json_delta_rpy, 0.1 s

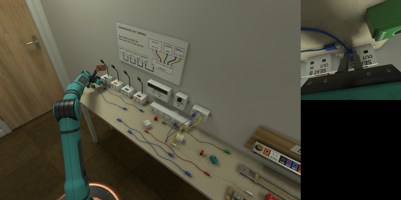R 669 812 37, 71 12 -69, -17 99 0, 15. Base. Camera 180 -367 880, 53 54 -65, 74 -67 5

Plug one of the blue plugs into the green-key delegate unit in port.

{"arm": {"position": {"x": 2.4, "y": 0.4, "z": 0.1}, "grip": 0.00}}
